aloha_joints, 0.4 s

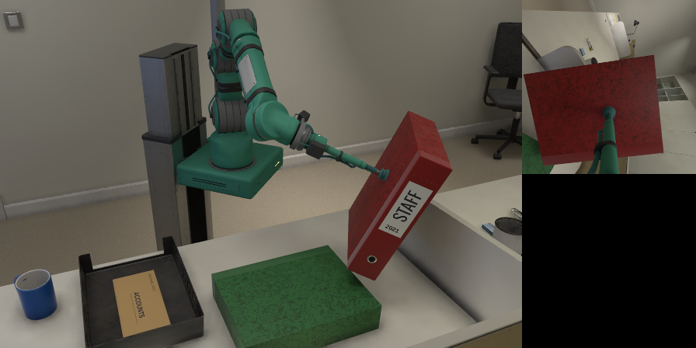R joints 53 -1 45 75 60 70 -41, 641 -344 317, 89 22 -39, 38 9 92, 0. Torso joints 497. Camera 770 -1371 824, -36 82 -45, 92 40 -1
[0.924, -0.018, 0.792, 1.311, 1.040, 1.222, -0.708, 0.00, 0.497]

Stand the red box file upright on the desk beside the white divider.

[0.949, 0.197, 0.844, 1.146, 1.046, 1.591, -1.060, 0.00, 0.497]
